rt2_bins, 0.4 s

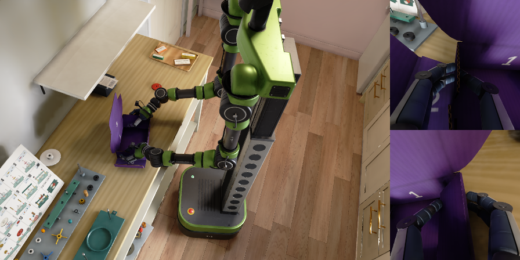R 562 -104 907, 76 13 -63, 3 -98 -17, 46, tips 0 -33 146, 12 30 147, -12 31 146. L 563 117 895, 83 -1 -56, -1 -100 0, 0, tips 0 9 144, 12 -6 146, -12 -5 145. Base. Camera 286 1043 2434, -5 -59 -80, -99 -4 9

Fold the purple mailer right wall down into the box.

0 128 129 123 107 127 128 167 128 129 128 128 128 128 128 128 128 128 128 128 128 128 128 255 128 128 128 128 128 128 128 128 128 128 128 128
